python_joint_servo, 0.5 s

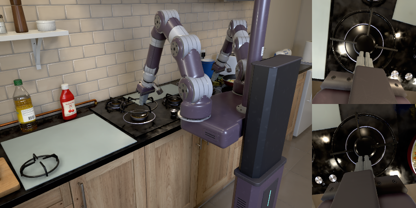R joints 43 53 -3 83 28 33 -66, 504 -526 1023, 37 1 -93, 1 -100 0, 6. L joints -12 26 18 109 -43 6 54, 500 112 1024, 38 0 -93, 0 -100 0, 6. Torso joints 803. Base. Camera -511 862 1523, 71 -59 -38, -65 -76 -2
right.servo_j([0.755, 0.932, -0.049, 1.452, 0.488, 0.584, -1.147])
right.gripper.move(0.006)
left.servo_j([-0.207, 0.460, 0.318, 1.897, -0.746, 0.111, 0.940])
left.gripper.move(0.006)
torso.move(0.803)
base.move(0.000, 0.000, 0.000)

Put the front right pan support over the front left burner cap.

right.servo_j([0.763, 1.040, -0.008, 1.382, 0.574, 0.515, -1.254])
right.gripper.move(0.000)
left.servo_j([-0.211, 0.322, 0.864, 1.509, -1.009, 0.095, 1.216])
left.gripper.move(0.000)
